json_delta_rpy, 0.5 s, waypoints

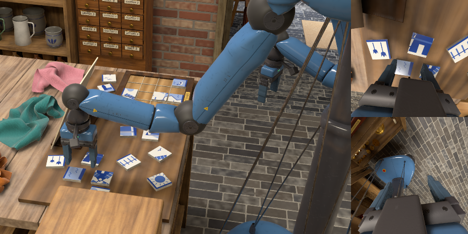R 220 -230 62, 0 0 -100, 0 -100 0, 94. L 488 483 55, 0 -1 -100, -89 -46 0, 66. Base. Camera -351 1268 983, 45 -69 -56, -82 -57 5

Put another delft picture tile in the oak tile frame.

{"right": {"position": {"x": 0.1, "y": -0.1, "z": -0.1}}, "left": {"position": {"x": 2.1, "y": 29.3, "z": -3.6}, "rotation": {"roll": 0.4, "pitch": 0.0, "yaw": 0.0}}}
